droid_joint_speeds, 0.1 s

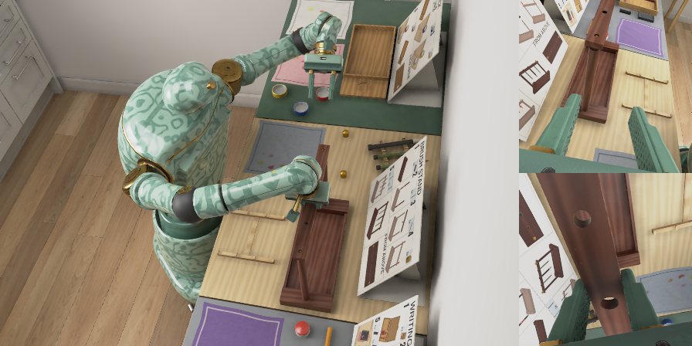R joints 141 19 -110 60 -82 114 -103, 601 -114 307, -6 25 -97, -97 -25 -1, 31. L joints 89 65 -30 112 152 -96 11, 476 220 354, 25 -80 -54, -96 -29 0, 48. Torso joints 183. Base. Camera 1033 -888 1627, -37 49 -79, 87 47 -12

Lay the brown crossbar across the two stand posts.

[-0.07, 0.06, 0.03, 0.13, 0.00, -0.14, 0.12, 0.80, 0.00, 0.00, 0.00, 0.00, 0.00, 0.00, 0.00, 0.56, 0.000, 0.000, 0.000, 0.00]
